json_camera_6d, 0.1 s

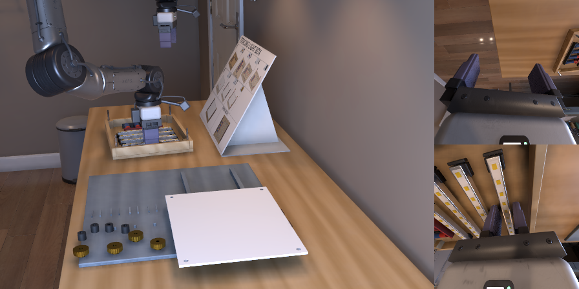R -184 -12 1627, 3 95 31, 25 29 -92, 25. L -170 -359 2047, 3 95 31, -9 32 -94, 94. Base. Camera 521, -3 -95 -31
{"right": {"position": [-0.184, -0.012, 1.627], "rotation": [0.969, -0.105, 0.224, 0.245, 0.293, -0.924], "gripper": 0.025}, "left": {"position": [-0.170, -0.359, 2.047], "rotation": [0.996, 0.004, -0.094, -0.090, 0.315, -0.945], "gripper": 0.094}, "base": [0.000, 0.000, 0.000]}

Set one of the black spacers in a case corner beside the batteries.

{"right": {"position": [-0.184, -0.023, 1.623], "rotation": [0.969, -0.105, 0.224, 0.245, 0.293, -0.924], "gripper": 0.025}, "left": {"position": [-0.170, -0.359, 2.047], "rotation": [0.996, 0.004, -0.094, -0.090, 0.315, -0.945], "gripper": 0.094}, "base": [0.000, 0.000, 0.000]}
